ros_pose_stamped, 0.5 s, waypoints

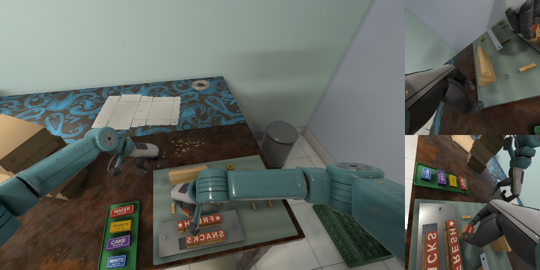R 376 -12 840, -9 -10 -99, 72 68 -13, 8, tips 15 30 124, 16 62 125, 7 44 64. L 553 95 840, 0 1 -100, -37 93 1, 19, tips 15 -23 124, 15 -71 126, 6 -43 74. Base. Camera 129 -14 1421, 69 -12 -72, -18 -98 0
right_pose: {position: {x: 0.3762, y: -0.0117, z: 0.8401}, orientation: {x: -0.395, y: -0.916, z: 0.061, w: 0.021}}
right_gripper: {position: 0.0081}
right_thumb: {thumb_x: 0.0153, thumb_y: 0.0299, thumb_z: 0.1241}
right_index: {index_x: 0.0160, index_y: 0.0619, index_z: 0.1253}
right_middle: {middle_x: 0.0068, middle_y: 0.0442, middle_z: 0.0636}
left_pose: {position: {x: 0.5534, y: 0.0949, z: 0.8401}, orientation: {x: 0.187, y: -0.982, z: -0.003, w: 0.000}}
left_gripper: {position: 0.0194}
left_thumb: {thumb_x: 0.0150, thumb_y: -0.0228, thumb_z: 0.1241}
left_index: {index_x: 0.0150, index_y: -0.0711, index_z: 0.1257}
left_middle: {middle_x: 0.0062, middle_y: -0.0434, middle_z: 0.0744}
base: {forward: 0.0000, left: 0.0000, turn_left: 0.000}

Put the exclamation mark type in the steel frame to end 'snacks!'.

right_pose: {position: {x: 0.3538, y: -0.0007, z: 0.8401}, orientation: {x: -0.028, y: -0.998, z: 0.053, w: -0.001}}
right_gripper: {position: 0.0000}
right_thumb: {thumb_x: 0.0161, thumb_y: 0.0397, thumb_z: 0.1213}
right_index: {index_x: 0.0169, index_y: 0.0520, index_z: 0.1223}
right_middle: {middle_x: 0.0068, middle_y: 0.0441, middle_z: 0.0635}
left_pose: {position: {x: 0.5535, y: 0.0950, z: 0.8401}, orientation: {x: 0.183, y: -0.983, z: 0.000, w: 0.001}}
left_gripper: {position: 0.0196}
left_thumb: {thumb_x: 0.0146, thumb_y: -0.0227, thumb_z: 0.1242}
left_index: {index_x: 0.0147, index_y: -0.0713, index_z: 0.1257}
left_middle: {middle_x: 0.0058, middle_y: -0.0437, middle_z: 0.0736}
base: {forward: 0.0000, left: 0.0005, turn_left: 0.000}
